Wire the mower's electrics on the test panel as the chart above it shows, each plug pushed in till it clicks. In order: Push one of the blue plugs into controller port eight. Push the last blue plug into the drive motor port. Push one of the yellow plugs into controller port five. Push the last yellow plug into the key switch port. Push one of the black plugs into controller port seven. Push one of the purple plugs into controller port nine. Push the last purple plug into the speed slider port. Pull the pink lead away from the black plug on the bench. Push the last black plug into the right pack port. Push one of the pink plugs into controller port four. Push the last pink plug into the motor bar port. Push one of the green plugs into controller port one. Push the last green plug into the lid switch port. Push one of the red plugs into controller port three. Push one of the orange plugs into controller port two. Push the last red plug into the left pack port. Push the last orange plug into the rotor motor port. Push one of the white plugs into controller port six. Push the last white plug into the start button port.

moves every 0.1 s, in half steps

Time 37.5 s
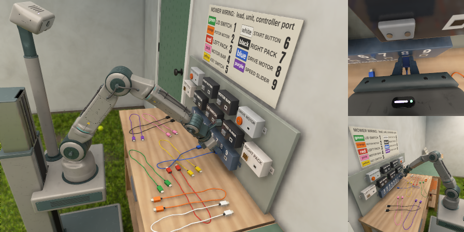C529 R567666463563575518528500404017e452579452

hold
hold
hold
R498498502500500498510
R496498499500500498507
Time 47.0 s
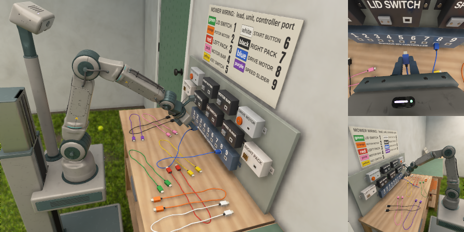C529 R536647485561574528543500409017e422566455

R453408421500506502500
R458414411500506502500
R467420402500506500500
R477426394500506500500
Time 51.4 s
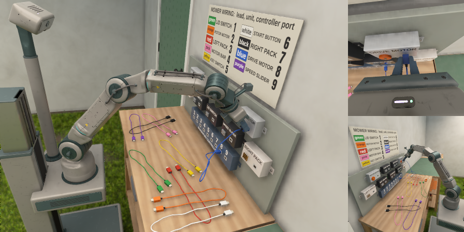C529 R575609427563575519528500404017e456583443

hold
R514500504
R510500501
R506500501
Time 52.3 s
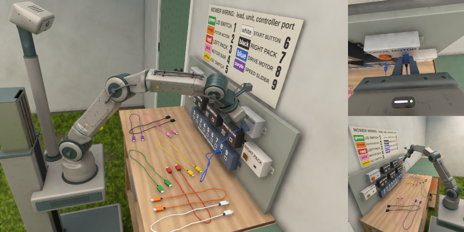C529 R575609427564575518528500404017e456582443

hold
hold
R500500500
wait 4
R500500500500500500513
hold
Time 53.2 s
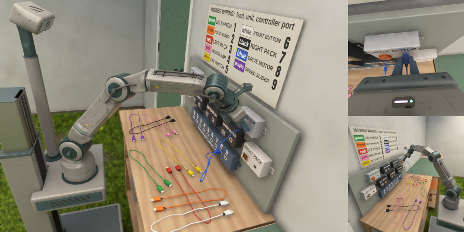C529 R575609427564575518528500404028e455582443

hold
hold
R490494497
R473482492
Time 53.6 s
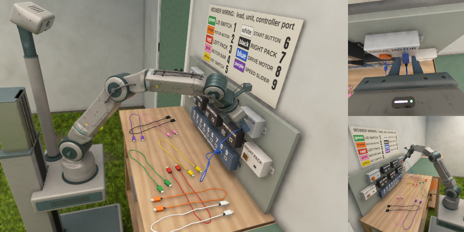C529 R574608427564575518528500404030e455582443

R441476486500508498500
R412484480500520498500
R391502483500536500500
R384526490500546502500
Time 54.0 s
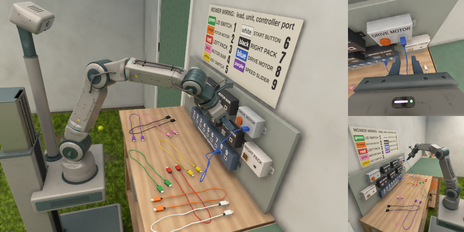C529 R556607423567574507510500401030e437572447

R391548503500552502500
R405562513498554502500
R422572523498554502500
R437578532500550502500
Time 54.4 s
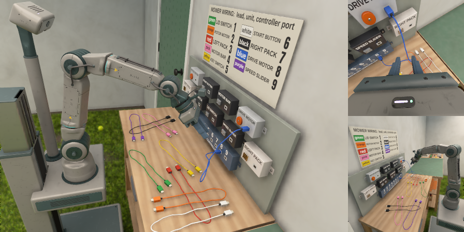C529 R537620426565574482473499404030e415565451

R449580535500548500500
R458588543500548502500
R465594550500548502500
R472600553500548500500
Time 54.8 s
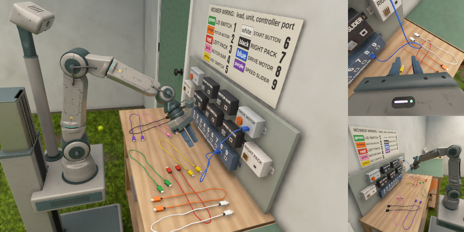C529 R529638435555574462443499418030e413565454

R480602556500546500500
R488604555500544500500
R493600550500540500500
R495586534500530500500
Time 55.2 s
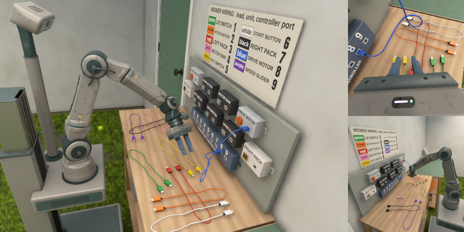C529 R527659445541574447422499438030e426568464

R497564520500518500500
R499536508500508500500
R499514504
hold
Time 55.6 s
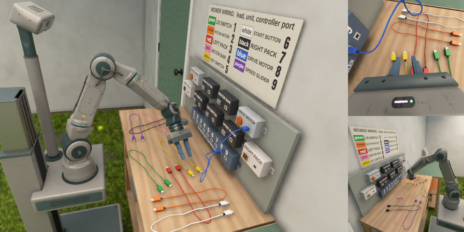C529 R526665447538574445418499442030e433571469

hold
hold
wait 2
R514516486502502500500
R526536473502504500500
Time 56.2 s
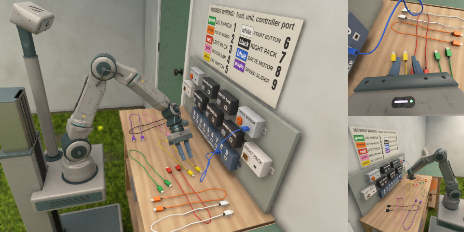C529 R528667445538575445418500443030e434572469

R529560470500506500500
R521572477500506498500
R512566488
R505550495
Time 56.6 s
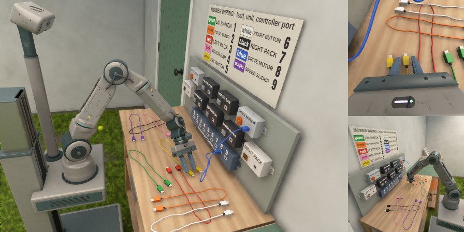C529 R532681441537574444416500445030e444578474

R500524500
R500508500
hold
hold
R500500500
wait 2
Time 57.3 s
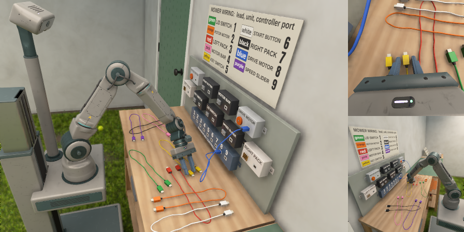C529 R532683441537574444416500445030e446579475

R500500500500500500470
hold
hold
hold
R494490499
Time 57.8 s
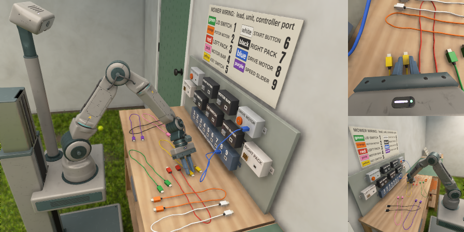C529 R532683441537574444416500445017e446579475

R482470496
R464444495502498502500
R442422496505494505500
R430416506514482512500
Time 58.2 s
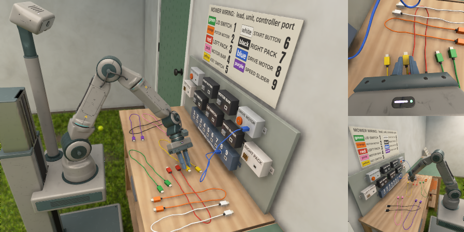C529 R527675441537575445417500444017e436572469

R424428526527464522500
R431448547532450529500
R439464562528442530500
R453476578520436527500
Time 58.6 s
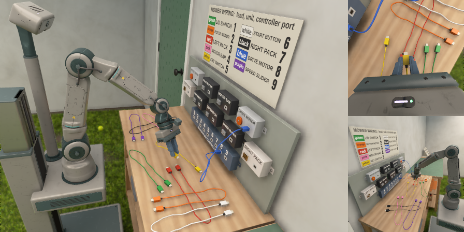C529 R511661449535590473439500421017e414565455

R467488588511432520500
R486496597503430505500
R508504600497430490500
R534508600498434473500
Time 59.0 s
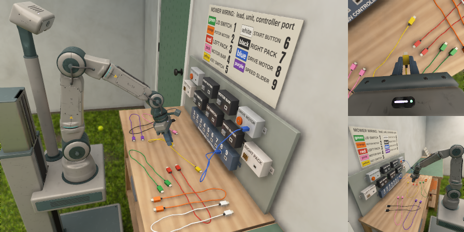C529 R507659465537593492477500403017e409564454

R559512597499440462500
R582514592504448458500
R601516587505456462500
R615518571506470473500
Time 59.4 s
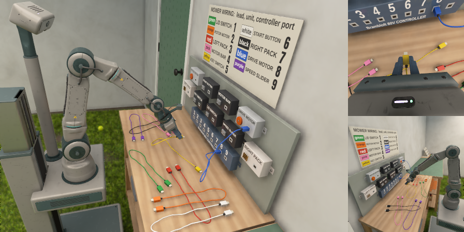C529 R523662487560579513521500402017e418566459

R621518555504486484500
R610516540
R587512528
R555508514
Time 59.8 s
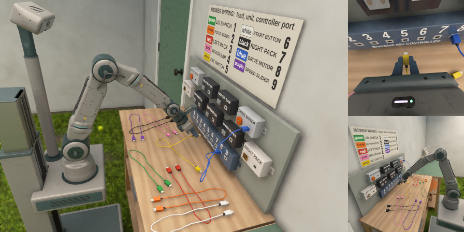C529 R544665496564575518527500404017e437572464

R525502506
hold
hold
hold
hold
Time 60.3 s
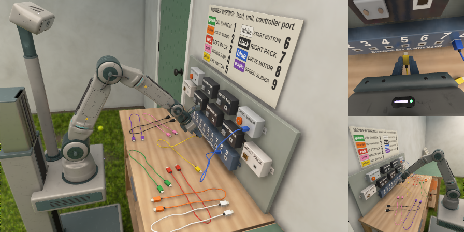C529 R547666497564574518527500404017e439573464

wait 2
R502498498
R506496501
R510494501
R512496502
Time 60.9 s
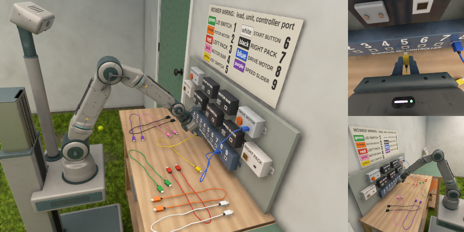C529 R548665497564574518527500404017e440573464

R512500502
R512502502
R512504504
R512502502
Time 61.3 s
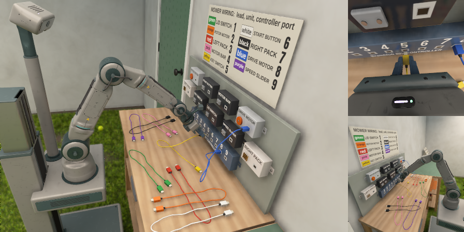C529 R551665497564575518527500404017e442575465

R510504501
R510502501
R512502504
R512500504
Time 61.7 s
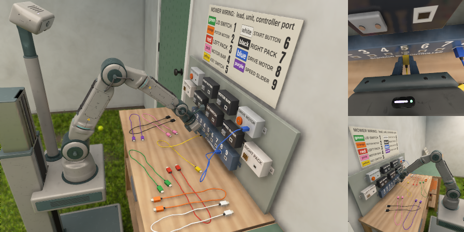C529 R553665498564574518527500404017e444575465

R514500504
R518500504
R518502504
R520502505
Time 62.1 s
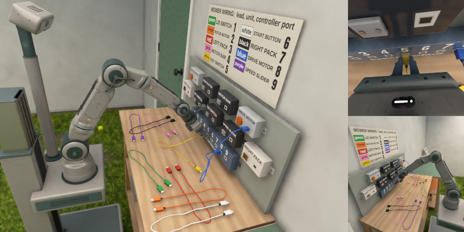C529 R554665498563575518527500404017e445576465

R522502505
hold
R512502502
R506502501
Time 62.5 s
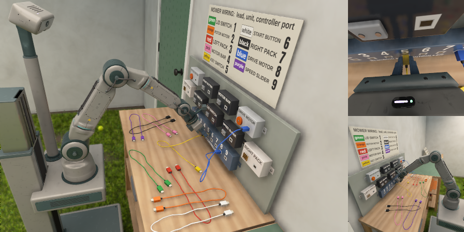C529 R555665499563575518527500404017e446577465

R502500500
hold
hold
R502500498500500498519
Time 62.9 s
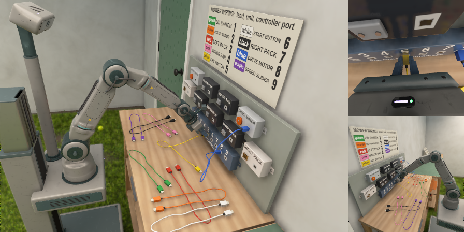C529 R555665499564575518527500404017e445576465

hold
R500502500
hold
R496498499
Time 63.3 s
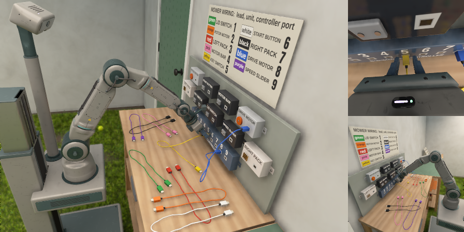C529 R555666499564574518527500404036e445576465

R477484493
R452468483500502502500
R420458467498510514500
R400460450496520526500
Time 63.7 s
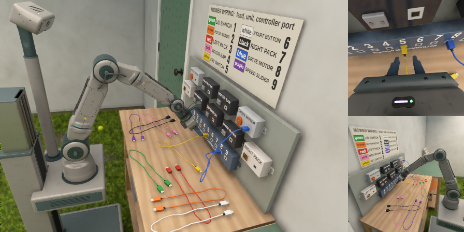C529 R546661495562576516525501403036e436572463

R396468437499534538500
R405478426502546545500
R425486415507554539500
R443490405509560525500
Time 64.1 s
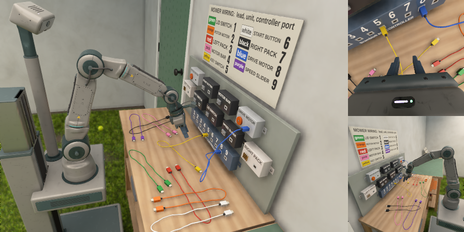C529 R526655478541591501490506401036e423567460

R470496401506562501500
R496502402499560480500
R518510414489552466500
R530514428483544461500e506504527
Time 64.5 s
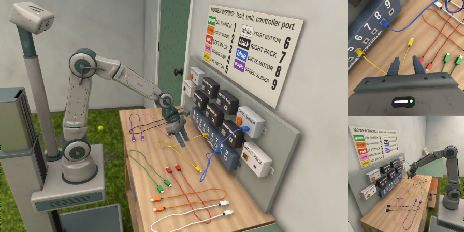C529 R525656459551584481453509412036e418566458

R539524451483534465500e525510550
R542530472484524471500e542518562
R534526485488514482500
R519514495493506491500
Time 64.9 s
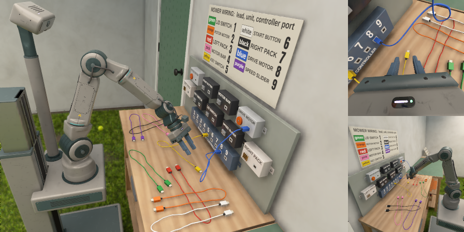C529 R532661454560573466442510419036e424568468

hold
hold
hold
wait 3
R504502499
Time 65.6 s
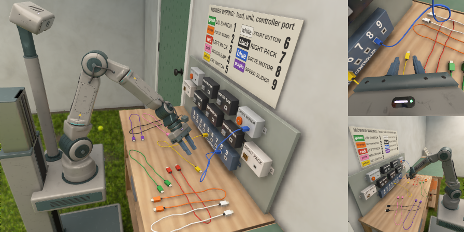C529 R533661454561571465442510419036e425569469

R506506497500500502500
R509508495
R509508495
R509506495
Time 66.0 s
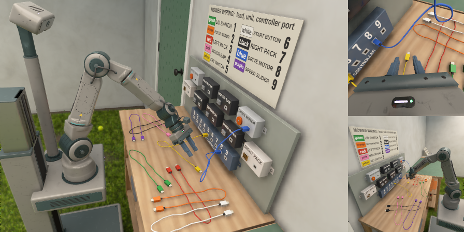C529 R535663453560572465442509419036e427570470

R509508495500500502500
R509508495
R509508495
R506508497498500502500
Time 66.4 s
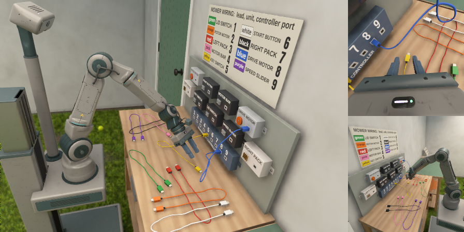C529 R536664452559572465442509419036e430571471

R506508497
R506510497498500502500
R505510497
R505510497500498502500
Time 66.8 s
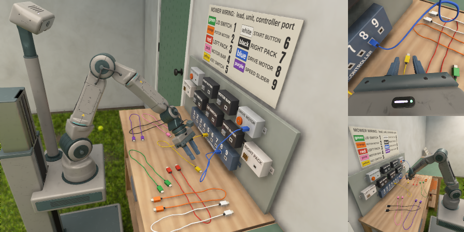C529 R537666451559572464442507419036e432572473

R505510497
R507510495497500504500
R506510497
R506510497
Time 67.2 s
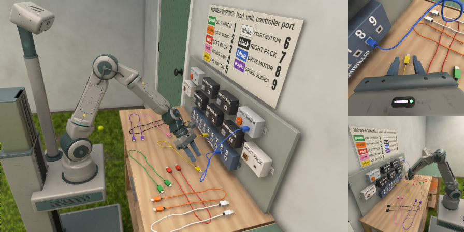C529 R539668450557573463442505419036e434573473

R505510497500498502500
R505510497
R506510497498500502500
R506510497498500502500
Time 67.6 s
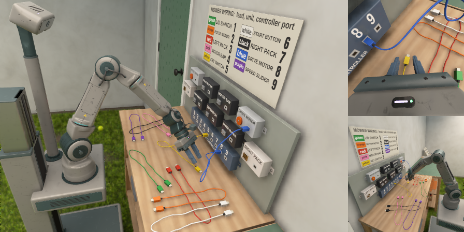C529 R540670450557574463442503418036e436574474

R505510497
R503510496500500502500
R502512498
R502512500
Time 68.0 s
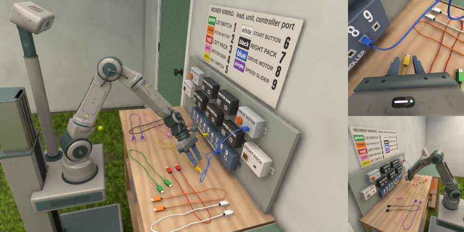C529 R541673449556574463442502418036e438575475

R500512500
R500510498498500502500
R502512498
R502512498
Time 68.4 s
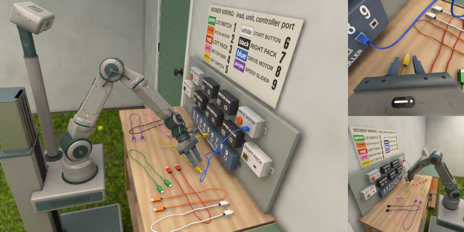C529 R541675449555574462442501418036e440576476

R500512500
R500512500
R502512500500498502500
R502512498
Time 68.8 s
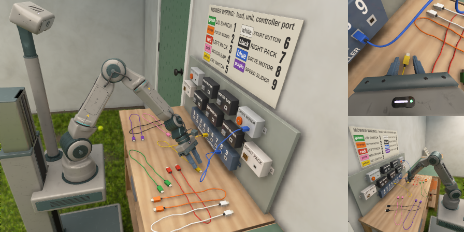C529 R541678449555574462443500418036e442577478

R502512498
R500512500
R500512500
R500510500
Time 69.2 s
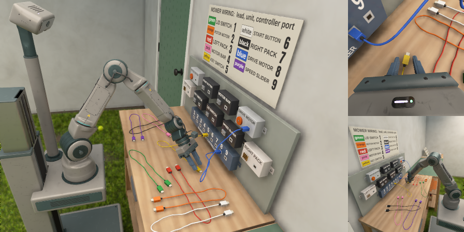C529 R541680449555575462443500418036e443579479

R500512500
R500512498
R500508498
R500502500
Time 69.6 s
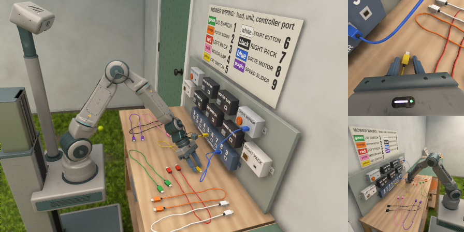C529 R541682449555575462443500418036e444580481

hold
hold
hold
R500500500500500500464
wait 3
